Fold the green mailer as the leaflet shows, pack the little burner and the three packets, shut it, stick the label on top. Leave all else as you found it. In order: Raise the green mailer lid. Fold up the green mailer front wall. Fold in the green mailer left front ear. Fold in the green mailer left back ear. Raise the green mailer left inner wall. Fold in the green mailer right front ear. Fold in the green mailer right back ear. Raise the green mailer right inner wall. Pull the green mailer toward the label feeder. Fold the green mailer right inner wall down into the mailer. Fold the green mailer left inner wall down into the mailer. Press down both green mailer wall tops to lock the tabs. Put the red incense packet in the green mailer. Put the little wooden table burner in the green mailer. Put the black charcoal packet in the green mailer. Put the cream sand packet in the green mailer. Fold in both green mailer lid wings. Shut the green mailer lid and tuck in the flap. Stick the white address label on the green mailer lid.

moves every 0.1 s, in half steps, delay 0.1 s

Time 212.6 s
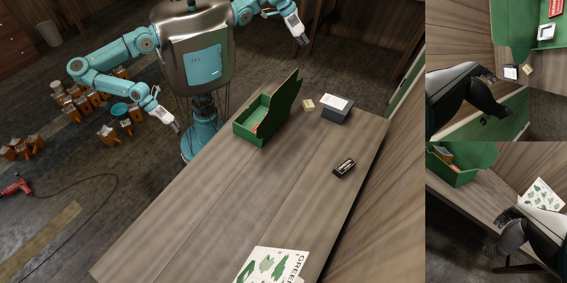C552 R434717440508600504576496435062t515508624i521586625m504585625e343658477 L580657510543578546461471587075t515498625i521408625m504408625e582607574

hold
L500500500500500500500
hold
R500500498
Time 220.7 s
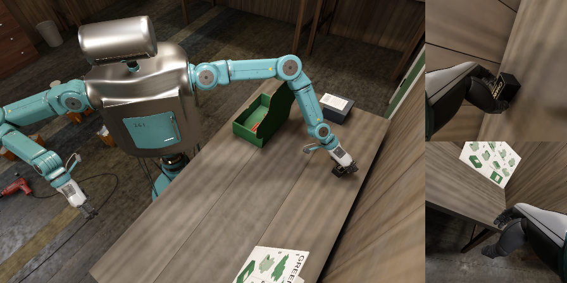C552 R365717349509600502556496417062t515508624i521586625m504585625e287658408 L619743397542590514445512583039t516482625i521428625m504427626e555651450

Lt499500500i501500500m500506500
Lt500496499i500502499m500501499
Lt500491499i500504499m500501499
Lt501486497i500508498m500502498
L498498500i500507499
L487480501t501488498i500508499m500505499
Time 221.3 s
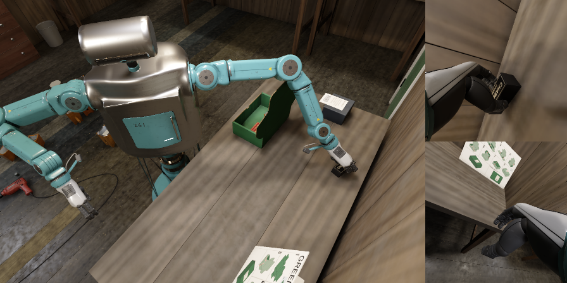C552 R365717349509600502556496417062t515508624i521586625m504585625e287658408 L619743397542590514445512583036t515480624i521430625m504429625e555651450

L477460503
L471450504i499509498
L471454504i499508498
L481470502
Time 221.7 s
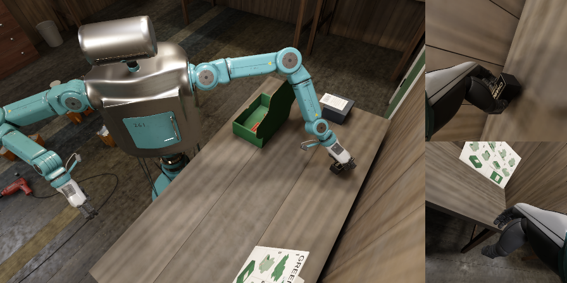C552 R365717349509600502556496417062t515508624i521586625m504585625e287658408 L614735397542590514445513583035t515480624i521431625m504429625e554642455

hold
hold
hold
hold
hold
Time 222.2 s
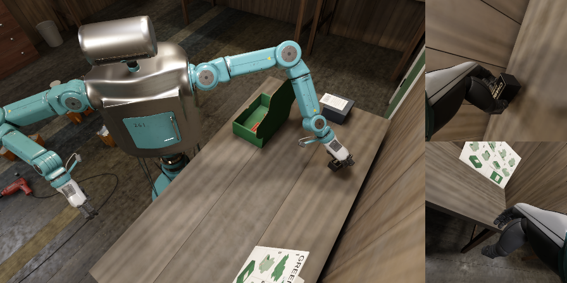C552 R365717349509600502556496417062t515508624i521586625m504585625e287658408 L613733398542590514445512583035t515481624i521431625m504430625e554641455

L500500502
hold
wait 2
L492456500485500493500
L484414500472500486500
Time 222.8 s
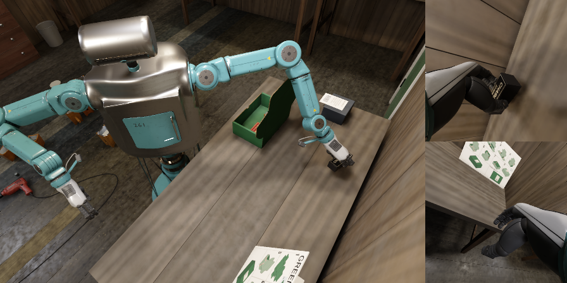C552 R365717349509600502556496417062t515508624i521586625m504585625e287658408 L612732398542590513445514583035t515481624i521431625m504430625e553639457

L479394502467500483500
L478398499467502483500
R500500500 L480400498467502484500
L483400502471500483500
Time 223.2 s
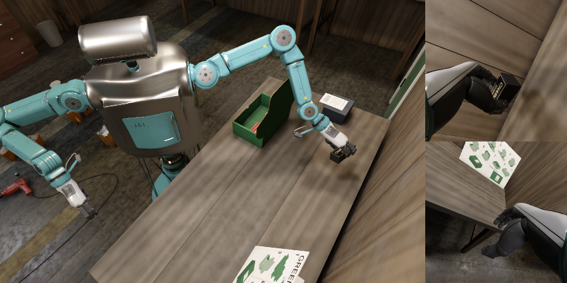C552 R365717349509600502556496417062t515508624i521586625m504585625e287658408 L609713397552585494449537577035t515481624i521431625m504430625e549632468

L494404519482500482500
L506414538496502483500
R498500500 L521436556514502485500
L530458568528500486500
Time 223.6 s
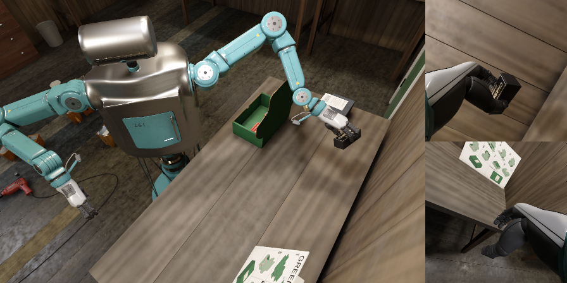C552 R365717349509600502556496417062t515508624i521586625m504585625e287658408 L608692400563576483455553572035t515481624i521431625m504430625e542626479

R498500500500498502500 L536470571534500487500
L537472572536500487500
L536472571535498489500
L536474571535498489500
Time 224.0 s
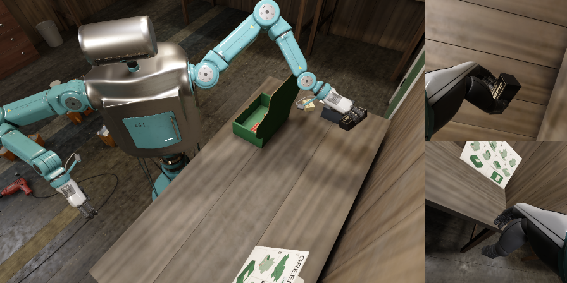C552 R364717349508600502557497418062t515508624i521586625m504585625e287657408 L615684416570571499460540582035t515481624i521431625m504430625e535615481

L536476571535500489500
R500500502 L536476571536500487500
L535474573536498487500
R498500502 L533474573535498489500
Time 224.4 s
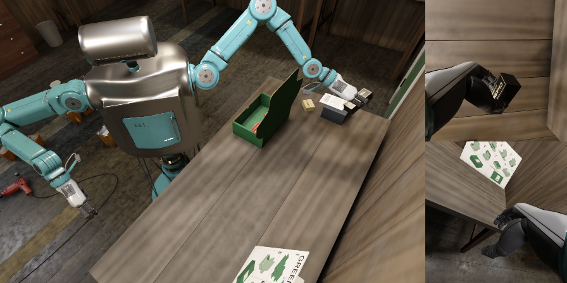C552 R364717349508600502557496418062t515508624i521586625m504585625e287657409 L624678434576562520462518591035t516481624i521431625m504430625e531606479

L534476571535498489500
L536476571536500487500e498482481
L535476573536500487500e500488484
R498500500 L535476573535498489500
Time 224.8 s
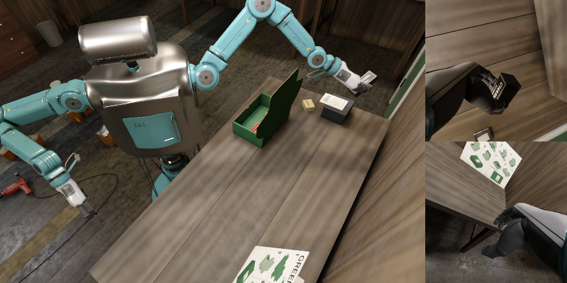C552 R364717349508600502557497418062t515508624i521586625m504585625e287656409 L631672450581548535462497593035t516481624i521431625m504430625e530603476

L535476573535498489500
L532478567533500489500
L519486543520500492500
L507494514
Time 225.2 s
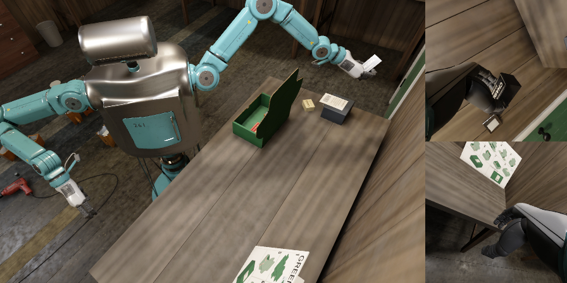C552 R364717349508600502557497418062t515508624i521586625m504585625e287656409 L638667465584532545461477589035t516481624i521431625m504430625e531604475

hold
hold
L500500500
hold
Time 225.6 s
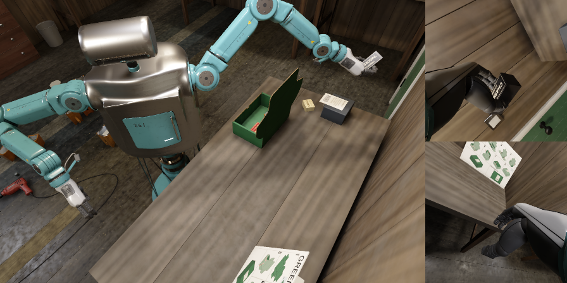C552 R364717349508600502557497418062t515508624i521586625m504585625e287656409 L639666466584531545461477589035t516481624i521431625m504430625e531604475

R500498502
hold
hold
Lt499488498
hold
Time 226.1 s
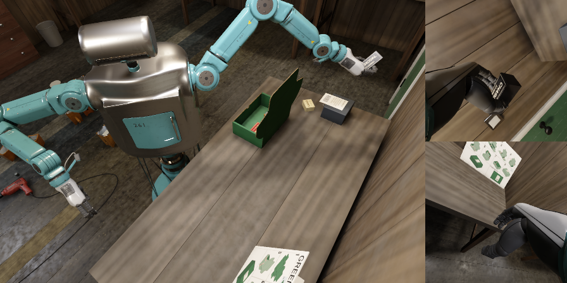C552 R364717349508600502557497418062t515508624i521586625m504585625e287655409 L639666466584531545461477589035t516481624i521431625m504430625e531604475

hold
B499496503
B498486513
B497471527
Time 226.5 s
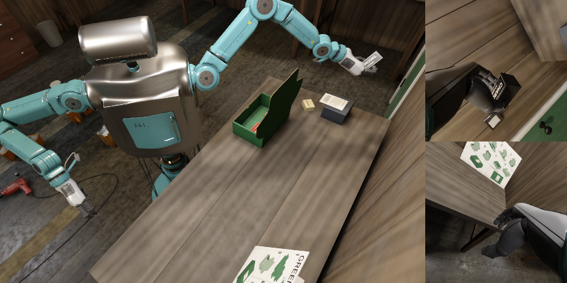C552 R364717349508600502557497418062t515508624i521586625m504585625e286655408 L639667467584531545460477589035t515481624i521431625m504430625e530604475

R496502501 B497457539
B496448547
B496444550
B496445549
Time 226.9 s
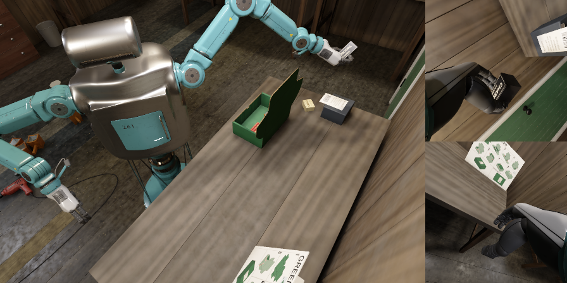C552 R357717341508600503567497426062t515508624i521586625m504585625e271655387 L614666494577531556449477583035t515481624i521431625m504430625e502604490

B497452544
Lt501488498 B498463534
B498477521
hold
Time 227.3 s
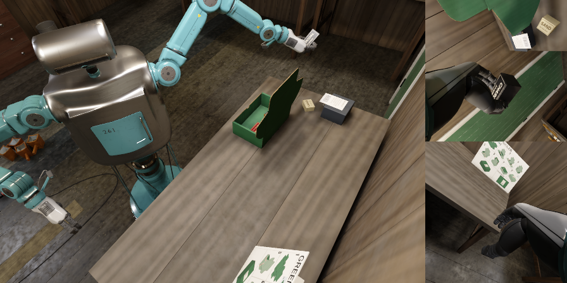C552 R350717333508600504576496435062t515508624i521586625m504585625e261655370 L587666515570531565439477576035t515481624i521431625m504430625e480604498

hold
hold
hold
hold
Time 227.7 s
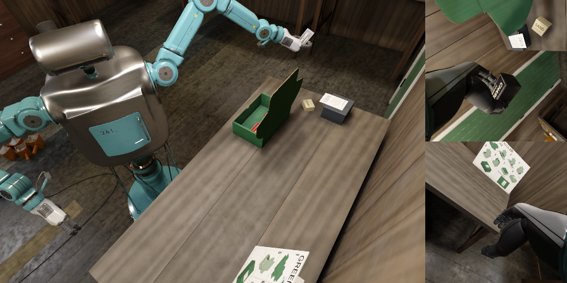C552 R351717333507600504576497435062t515508624i521586625m504585625e261655370 L587667516569531565439477576035t515481624i521431625m504430625e480604497

hold
hold
hold
hold
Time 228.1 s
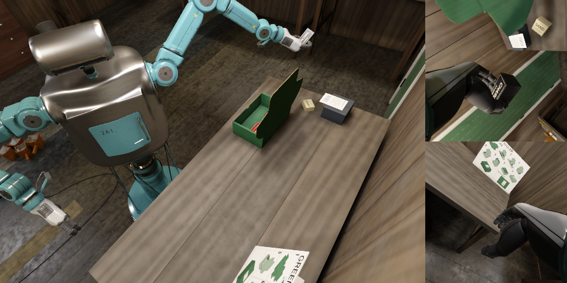C552 R351717333508600504576497435062t515508624i521586625m504585625e261655370 L587666516569531565439477576035t515481624i521431625m504430625e480604497

L473526482496488501500
L448556466491476504500
L435568459490472506500
L435568461489472506500
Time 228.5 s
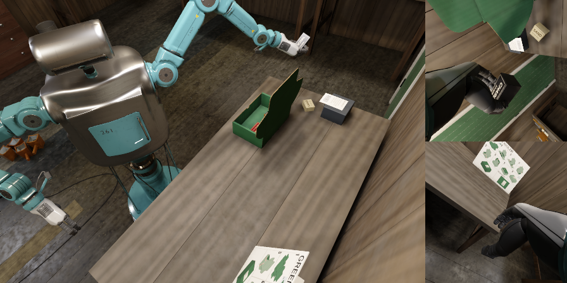C552 R351717333508600504576497435062t515508624i521586625m504585625e261655370 L581672513563534570433479571035t515481624i521431625m504430625e483600490

L434568465485476505500
L434568463483482502500e516506483
L437566460478490499500e508516512
L440568456472498496500e502526539
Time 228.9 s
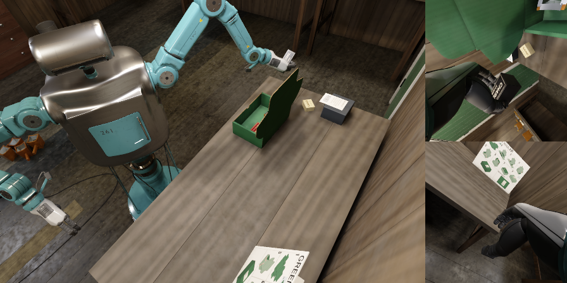C552 R351717333508600504576497435062t515508624i521586625m504585625e261655370 L565689504549544575422484560035t515481624i521431625m504430625e488599482

L440568456469504493500e498536555
L440564458466508495500e496540554
L438556458465508501500e492532545
L437546460466508507500e488520536
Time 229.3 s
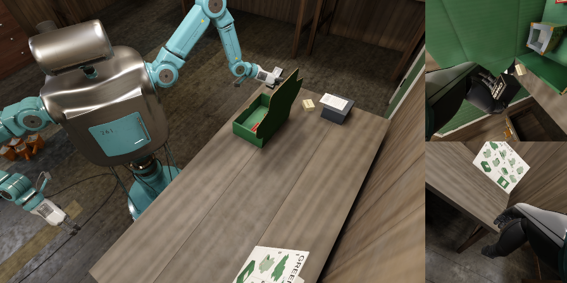C552 R351717333508600504576497435062t515508624i521586625m504585625e261655370 L553702495552557564423500563035t515481624i521431625m504430625e487605491

L438536466468506514500
L439528470469506518500
L440522473471506520500
L440520473473506523500
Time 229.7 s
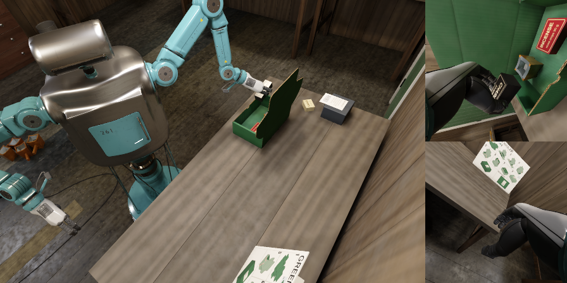C552 R351717333508600504576497435062t515508624i521586625m504585625e261655370 L538711486549576543426511566035t515481624i521431625m504430625e482607500

L442520475473506523500
L446520476473506521500
L467512484483502513500
hold
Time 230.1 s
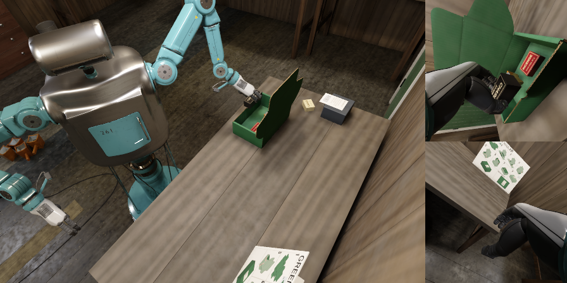C552 R351717333508600504576497435062t515508624i521586625m504585625e261655370 L527716480539588526427512567035t515481624i521431625m504430625e476608505

L500500500500500502500
Lt502487498
hold
L500500500
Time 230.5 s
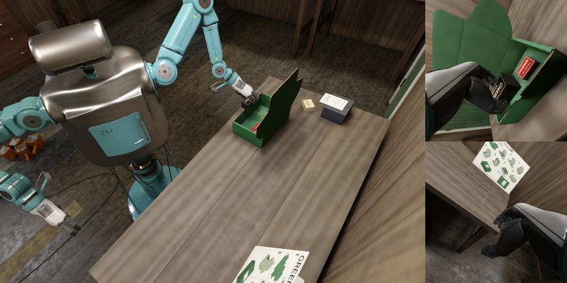C552 R351717333508600504576497435062t515508624i521586625m504585625e261655370 L526716479537590524427512567035t515481624i521431625m504430625e475608506

hold
L503516497
L506544493e540538496
L508566490e557558494
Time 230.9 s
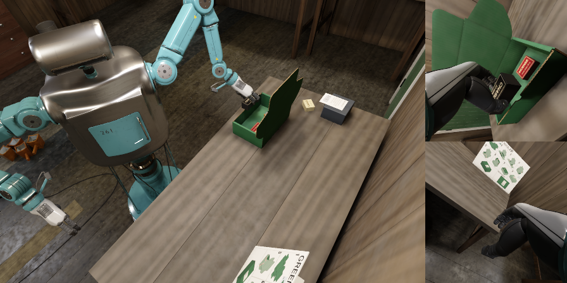C552 R351717333508600504576497435062t515508624i521586625m504585625e261655370 L526719479537590524426512567035t516480624i521431625m504430625e479612505

L510572490
L506574493
L505582495
L505568495t503489498i500505499m500504499
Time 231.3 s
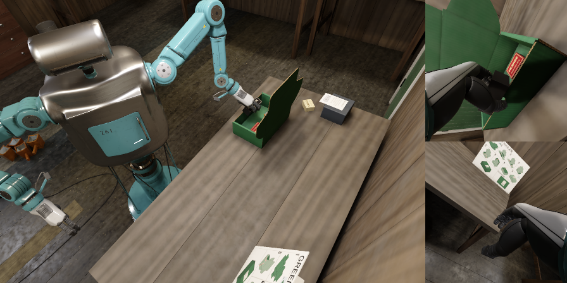C552 R351717333508600504576496435062t515508624i521586625m504585625e261655370 L527731478537590524426512567030t514477624i521434624m504431625e487622504

L500548498i500504499m500503499
L500530500t502495499i500502500m500501500
L502516498498502498500t500499500i500498500m500498500
Lt500501500i500496501m500497501
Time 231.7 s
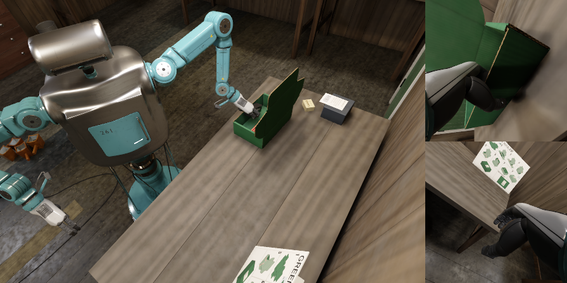C552 R351717333508600504576497435062t515508624i521586625m504585625e261655370 L528742477536590525426512566025t514476624i521438624m504435624e494632502

Lt500501500i500496500m500496500
L500500502t500501500i500497500m500496500
Lt500501500i500497500m500496500
Lt501508500i500489501m500489500
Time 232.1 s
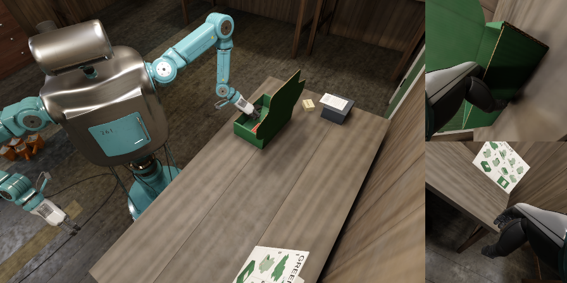C552 R351717333508600504576497435062t515508624i521586625m504585625e261655370 L528742477537590524427512567032t514479624i521433624m504431625e494632502

Lt501509500i500486501m500489500
Lt501507500i500486501m500490500
Lt501501500i500495500m500498500
Li500501500
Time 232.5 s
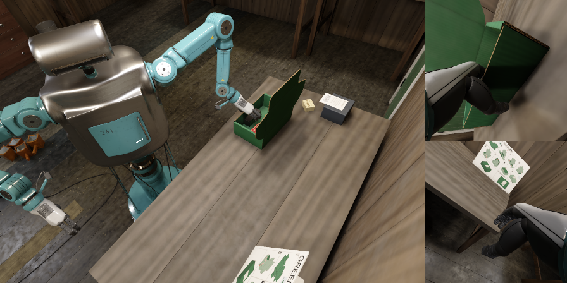C552 R351717333508600504576497435062t515508624i521586625m504585625e261655370 L528742477537590524427513567054t515487624i521418625m504418625e494632502

Lm500502500
hold
hold
R514500503500494500500t500494500i500505500m500506500 L500458500
R525500508500488500500t500497500i500502500m500503500 L500416500t500501500i500499500
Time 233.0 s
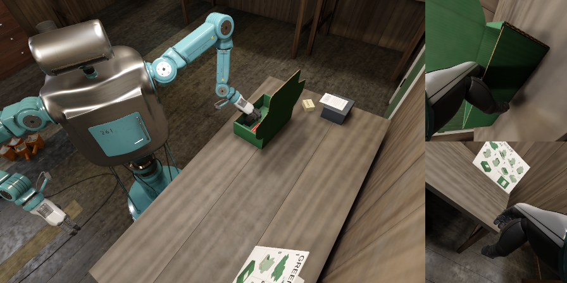C552 R351717333507600504576497436062t515508624i521586625m504585625e261655370 L528742477537590524427513567050t515485624i521421625m504420625e494632502

R529500508502486500500t500493500i500507500m500507500 L498398498
R529500506502484500500t500498500i500502500m500502500 L498404489500504502500t500504500i500497500m500497500
R533498507500484500500t500493500i500507500m500507500 L498428463500512508500t500509500i500492500m500492500
R531498507500486500500t500497500i500502500m500502500 L494456435499522514500t500503500i500498500m500497500
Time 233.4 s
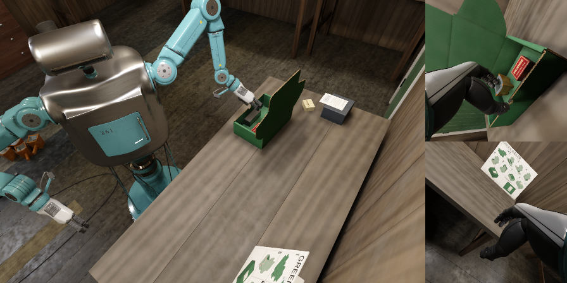C552 R358717335507600505584497446076t515502624i521592625m504592625e266668368 L528720474536591523429511570057t515489624i521417625m504417625e480611504

R531500507500486498500t500493500i500507500m500507500 L487482419495528515500t500506500i500494500m500494500
R531500507502486498500t500490499i500510499m500511500 L481496418493530515500t500501500i500499500m500499500
R531498509502486500500t500490499i500510499m500511500 L474502423489530512500t500507500i500493500m500493500e508510500
R531498509500484500500 L468500430484530509500t500511500i500489500m500489500e499520516
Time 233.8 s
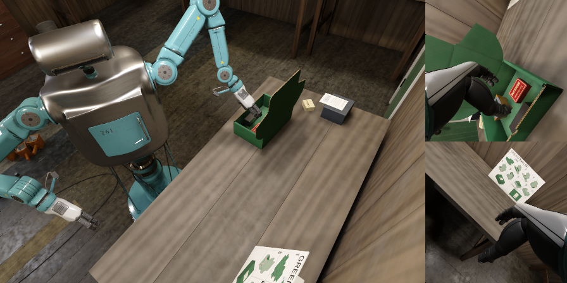C552 R365717337506600507589497455096t515490624i521603625m504604626e271676364 L524718456530595511444507583066t515494624i521412625m504412625e482610501

R531500509500484500500 L464498433480530506500t500514501i500488501m500486501
R529500508500486500500i500501500 L464496441482528506500m500490500
R520500504 L478498462489516504500t500505500i500496500m500495500
L493500486496506501500
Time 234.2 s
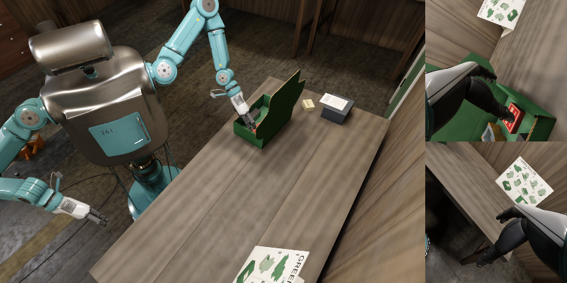C552 R370717338506600508593497463096t515489623i521605624m504606625e276681362 L517717444527596496459515590093t515507624i521400626m504399625e480614506

hold
hold
hold
Li500499500 B499504502
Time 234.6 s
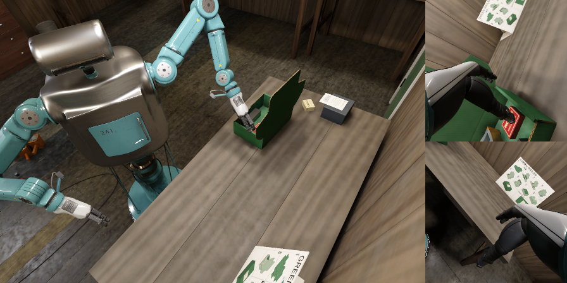C552 R371717338506600508593497463096t515488623i521605625m504606625e276681361 L517717443527596495461516591094t515508624i521399626m504398625e480616507

B497512506
B494520511
B491528515
B489535519
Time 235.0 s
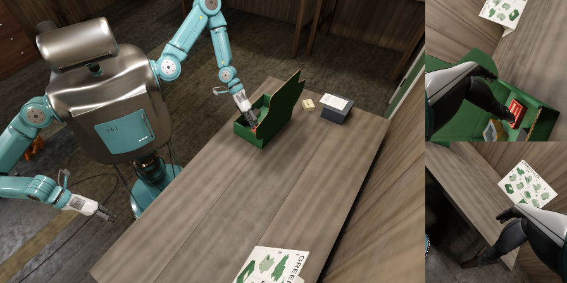C552 R380717343506600508594497466096t515488623i521605625m504606625e285681364 L523717453527596496458516589094t515508624i521399626m504398625e485616515

B487541523
B485547526
B483552529
B481556532
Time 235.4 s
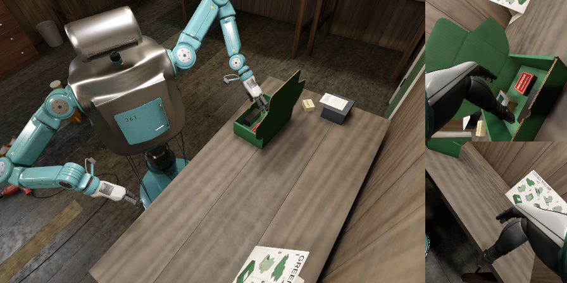C552 R405717358505600508596497473096t515488623i521605625m504606625e308681371 L538717479527596498451516586094t515508624i521399626m504398625e495616538

B480560534
B480563535
B479565536
B478565536
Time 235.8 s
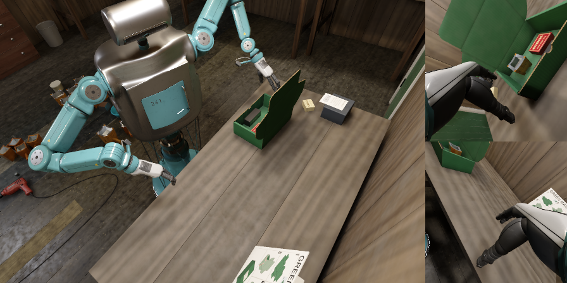C552 R436717381504600509599497484096t515488623i521605625m504606625e339681383 L556717516527596501442516580094t515508624i521399626m504398625e506616570

B478565536
B479563535
B480561534
B481558533
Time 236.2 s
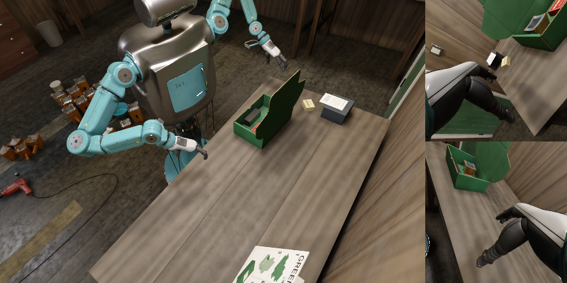C552 R464717408503600509600497495096t515488623i521605625m504606625e368681400 L569717555527596503433516573094t515508624i521399626m504398625e513616604

B482555531
B484550528
B486544524
R498500498 B488537521
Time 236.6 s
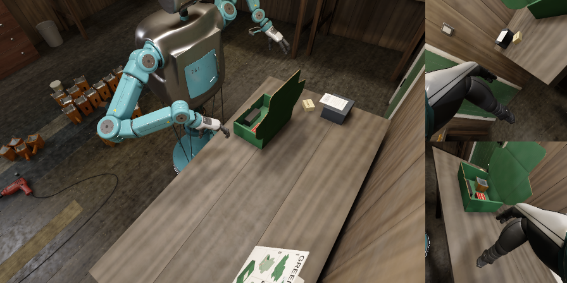C552 R483717430502600509600498503096t515488623i521605625m504606625e385681412 L575717585527596505428516567094t515508624i521399626m504398625e516616625

B491530517
B493523513
B495516509
B498508504
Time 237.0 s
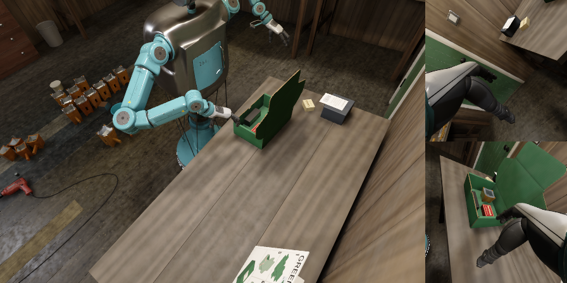C552 R494717443502600509600497508096t515488623i521605625m504606625e398681422 L578717603526596507425516564094t515508624i521399626m504398625e517616642

hold
hold
hold
hold
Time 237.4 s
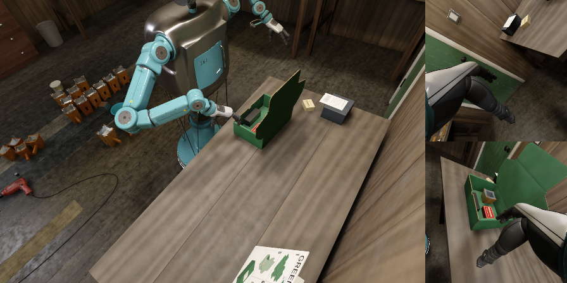C552 R494717444502600509600497508096t515488623i521605625m504606625e400681423 L578717604526596507424516563094t515508624i521399626m504398625e517616644

hold
hold
R502500500500498500500 L502500492
R513500513500492500500 L511506459498508500500
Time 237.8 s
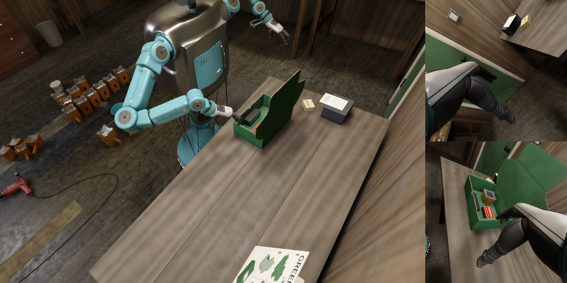C552 R494717444502600509600497509096t515488623i521605625m504606625e400681423 L579717603526596507424516563094t515508624i521399626m504398625e518616644

R527500524502484500500 L521510423496516501500
R534500530502480500500 L527514404494518501500
R535498528500478500500 L526514401494518501500
R532498530500478500500 L526512401492518500500
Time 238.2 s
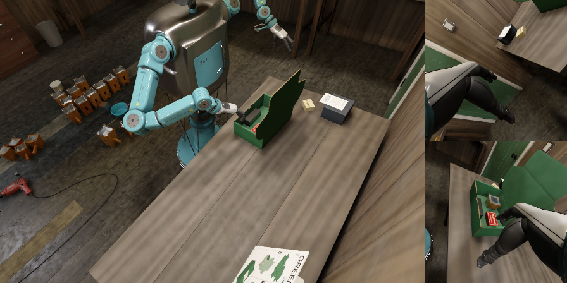C552 R500717449501599510598497520096t515488623i521605625m504606625e407685423 L583719587526596501431518570094t515508624i521399626m504398625e530618642

R532498530502480500500 L528510402492518500500
R534500530502480500500 L526508399494518501500
R534500530502480500500 L524504399496518501500
R532500530502480500500 L522500398498520502500
